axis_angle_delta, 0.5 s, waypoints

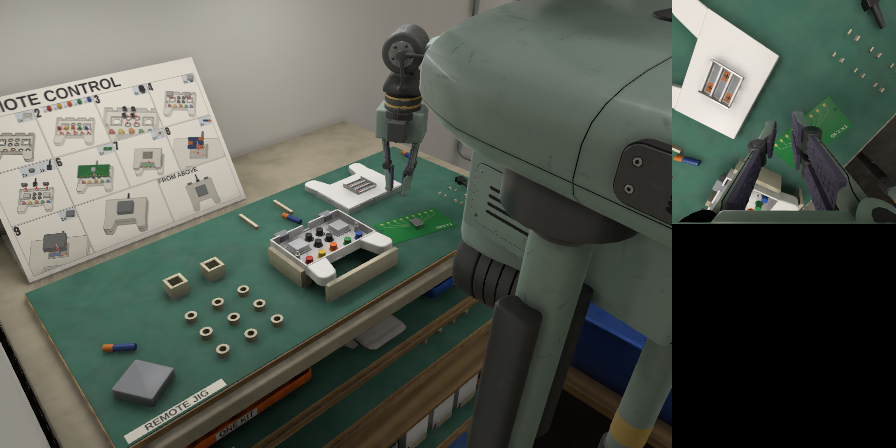R 619 -141 77, 0 0 -100, -77 -64 -1, 19. Base. Camera -83 432 551, 72 -44 -53, -53 -85 -1

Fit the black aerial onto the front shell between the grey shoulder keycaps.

position: -1.1 -17.7 -2.4; rotation: -0.01 0.01 1.00 35.3
